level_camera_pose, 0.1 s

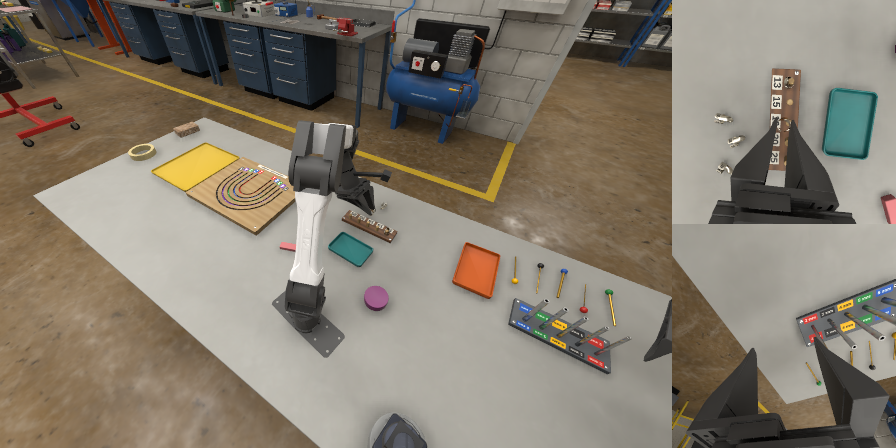R 595 518 131, 1 100 5, -72 -3 70, 75. L 108 568 595, 38 90 -22, -66 9 -75, 17. Camera 646, 0 73 69, 100 0 0
R649630283501600505428497570075 L527642399538590478434509425017

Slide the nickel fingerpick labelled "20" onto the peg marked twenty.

L523643401546584471439506421015
